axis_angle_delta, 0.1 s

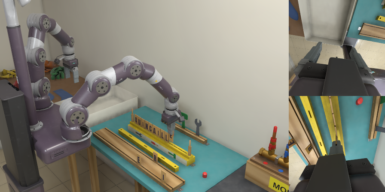R 546 -282 976, 8 8 -99, 100 0 8, 3. L 334 347 1150, 0 0 -100, 0 -100 0, 94. Base. Camera -475 -1314 1860, 58 70 -42, 77 -64 -2

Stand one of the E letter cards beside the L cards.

right position: 0.2 0.2 -1.3; rotation: 0.02 -1.00 0.02 0.9; gripper: 0.0
left position: 0.0 0.0 0.0
base: 0.0 0.0 0.0
